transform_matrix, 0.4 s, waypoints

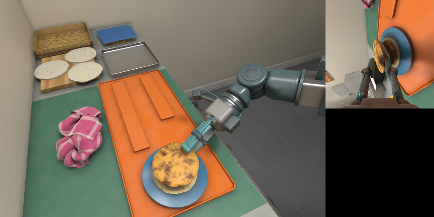R 402 481 84, -24 86 -45, 12 -43 -89, 26. Camera 169 643 498, 66 -26 -71, -38 -92 -2
matrix: 0.964 0.120 -0.238 0.402 0.267 -0.435 0.860 0.481 0.000 -0.892 -0.451 0.084; gripper: 0.026

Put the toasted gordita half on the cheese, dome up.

matrix: 0.964 0.125 -0.236 0.412 0.267 -0.451 0.852 0.450 0.000 -0.884 -0.468 0.084
